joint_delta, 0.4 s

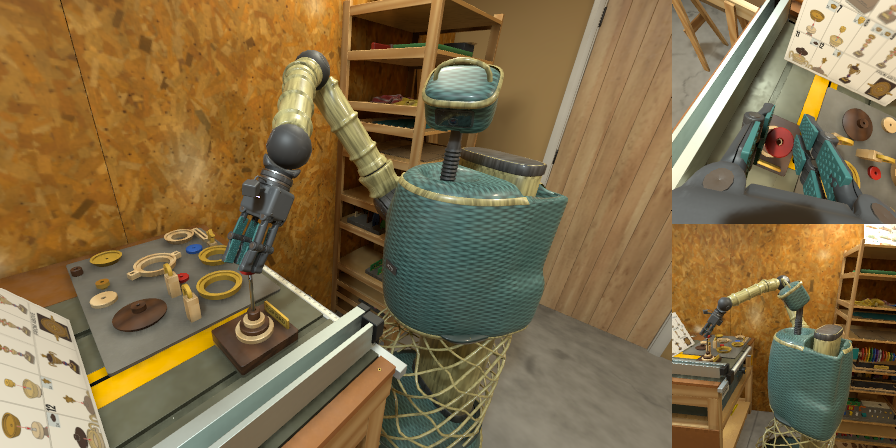R joints 148 17 60 114 -68 -45 54, 631 147 1097, 46 29 -84, 54 -84 0, 36. Torso joints 474. Base. Camera 658 668 1401, -34 -84 -41, -93 36 4

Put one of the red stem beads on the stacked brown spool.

R492494486515472521525464 T501
